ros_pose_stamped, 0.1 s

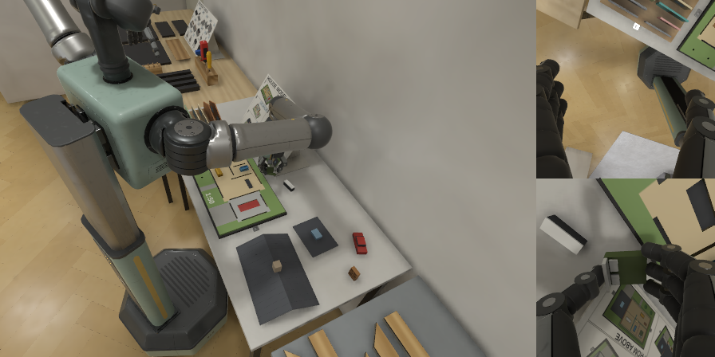R 511 -152 56, 1 -3 -100, -60 80 -3, 39, tips 0 -28 144, 23 25 146, 0 28 147, -23 27 146. L 363 427 426, 0 0 -100, 0 -100 0, 126, tips 0 76 145, 23 -74 147, 0 -74 147, -23 -74 147. Base. Camera -227 -714 995, 53 42 -73, 67 -74 7
right_pose: {position: {x: 0.5111, y: -0.1521, z: 0.0561}, orientation: {x: 0.317, y: -0.948, z: 0.014, w: 0.000}}
right_gripper: {position: 0.0391}
right_thumb: {thumb_x: 0.0000, thumb_y: -0.0283, thumb_z: 0.1445}
right_index: {index_x: 0.0230, index_y: 0.0247, index_z: 0.1462}
right_middle: {middle_x: 0.0000, middle_y: 0.0284, middle_z: 0.1467}
right_ring: {ring_x: -0.0230, ring_y: 0.0268, ring_z: 0.1463}
left_pose: {position: {x: 0.3634, y: 0.4266, z: 0.4258}, orientation: {x: 1.000, y: 0.000, z: -0.002, w: 0.000}}
left_gripper: {position: 0.1261}
left_thumb: {thumb_x: 0.0000, thumb_y: 0.0757, thumb_z: 0.1449}
left_index: {index_x: 0.0230, index_y: -0.0741, index_z: 0.1465}
left_middle: {middle_x: 0.0000, middle_y: -0.0741, middle_z: 0.1465}
left_ring: {ring_x: -0.0230, ring_y: -0.0741, ring_z: 0.1465}
base: {forward: 0.0000, left: 0.0000, turn_left: 0.000}

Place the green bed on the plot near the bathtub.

right_pose: {position: {x: 0.4939, y: -0.0919, z: 0.0582}, orientation: {x: 0.378, y: -0.926, z: 0.009, w: 0.001}}
right_gripper: {position: 0.0246}
right_thumb: {thumb_x: 0.0000, thumb_y: -0.0171, thumb_z: 0.1413}
right_index: {index_x: 0.0230, index_y: 0.0200, index_z: 0.1452}
right_middle: {middle_x: 0.0000, middle_y: 0.0195, middle_z: 0.1453}
right_ring: {ring_x: -0.0230, ring_y: 0.0210, ring_z: 0.1452}
left_pose: {position: {x: 0.3631, y: 0.4270, z: 0.4254}, orientation: {x: 1.000, y: 0.000, z: -0.001, w: 0.000}}
base: {forward: 0.0000, left: -0.0001, turn_left: 0.000}
